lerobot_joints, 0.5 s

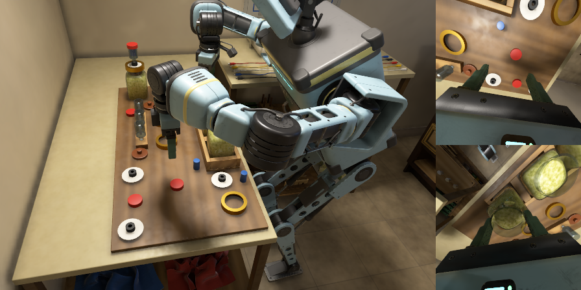R joints 132 44 -81 129 106 -97 114, 377 -159 181, 1 0 -100, 46 89 1, 67. L joints 134 30 -95 91 -79 92 -119, 547 144 160, 0 1 -100, -1 100 1, 81. Torso joints 356. Base. Camera 595 833 735, -20 -74 -64, -97 22 5
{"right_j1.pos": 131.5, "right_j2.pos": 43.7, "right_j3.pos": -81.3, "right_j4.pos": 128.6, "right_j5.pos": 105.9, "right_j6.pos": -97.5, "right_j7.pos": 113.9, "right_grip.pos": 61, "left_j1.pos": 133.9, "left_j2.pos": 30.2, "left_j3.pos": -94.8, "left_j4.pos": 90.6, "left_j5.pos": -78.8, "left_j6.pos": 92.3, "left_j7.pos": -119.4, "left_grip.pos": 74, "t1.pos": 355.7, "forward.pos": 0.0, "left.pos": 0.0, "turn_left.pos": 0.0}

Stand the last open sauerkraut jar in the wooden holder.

{"right_j1.pos": 127.8, "right_j2.pos": 44.2, "right_j3.pos": -83.5, "right_j4.pos": 130.2, "right_j5.pos": 101.1, "right_j6.pos": -95.3, "right_j7.pos": 114.1, "right_grip.pos": 47, "left_j1.pos": 133.9, "left_j2.pos": 30.1, "left_j3.pos": -94.8, "left_j4.pos": 90.6, "left_j5.pos": -78.8, "left_j6.pos": 92.3, "left_j7.pos": -119.4, "left_grip.pos": 74, "t1.pos": 355.9, "forward.pos": 0.0, "left.pos": 0.0, "turn_left.pos": 0.0}
